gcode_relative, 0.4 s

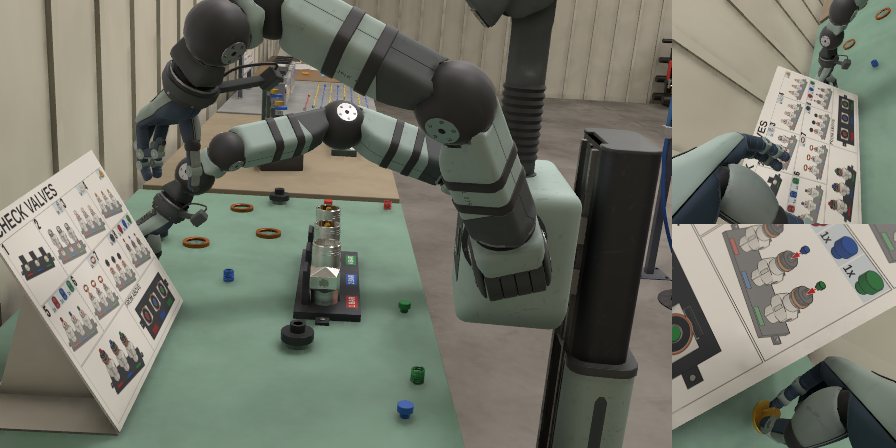R 678 -13 38, 0 -1 -100, 92 39 0, 2, tips 13 27 105, 14 47 106, 6 37 57, -8 34 50. L 504 349 315, -1 0 -100, -82 57 1, 66, tips 13 0 105, 20 -79 106, 5 -78 106, -8 -34 55. Base. Camera 216 1253 547, 9 -95 -29, -99 -11 5

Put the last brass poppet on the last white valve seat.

T1 G91 G1 X-34.2 Y-48.5 Z47.2 A0.0 B0.0 C0.0 S0.0
T2 G91 G1 X-0.3 Y-0.6 Z0.3 A0.0 B0.0 C0.0 S65.9
